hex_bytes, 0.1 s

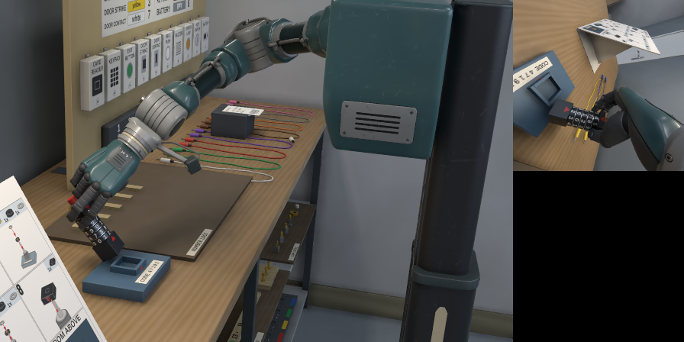R -271 494 1160, -57 81 11, -20 -1 -98, 31, tips 14 21 125, 26 66 126, 5 68 126, -10 43 56, -23 41 51. Base. Camera 605, 2 32 95, 100 -6 0

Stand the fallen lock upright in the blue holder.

81280C7A07FC7447FED5F800800800800800800800800800800800800800800800800800800
